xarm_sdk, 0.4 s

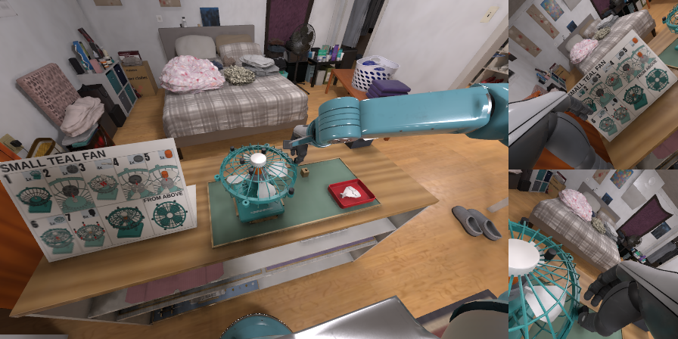R 507 -244 206, 9 -2 -100, 97 -21 9, 20, tips 15 29 124, 24 64 126, 6 64 125. L 300 427 317, 0 0 -100, -100 0 0, 96, tips 15 12 123, 21 -106 124, 4 -106 125. Base. Head -14 46. Camera 160 -20 549, 68 -17 -72, -25 -97 0
right.set_servo_cartesian([507.0, -244.1, 206.0, 175.0, -0.1, 77.6])
right.set_gripper_position(175)
right.move_thumb(15.1, 29.4, 124.3)
right.move_index(23.8, 64.0, 125.5)
right.move_middle(6.4, 64.4, 125.0)
left.set_servo_cartesian([300.2, 426.5, 317.1, 180.0, 0.0, -90.0])
left.set_gripper_position(850)
left.move_thumb(15.1, 12.0, 123.1)
left.move_index(21.2, -105.6, 124.2)
left.move_middle(4.1, -106.2, 125.3)
base.move(0.0, 0.0, 0.0)
head.move(-14.3, 45.8)

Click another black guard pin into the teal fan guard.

right.set_servo_cartesian([507.1, -232.4, 252.0, 174.9, 0.4, 79.2])
right.set_gripper_position(174)
right.move_thumb(14.6, 29.0, 124.3)
right.move_index(23.8, 64.5, 125.6)
right.move_middle(6.4, 64.3, 125.0)
left.set_servo_cartesian([300.0, 426.7, 317.0, 180.0, 0.0, -90.0])
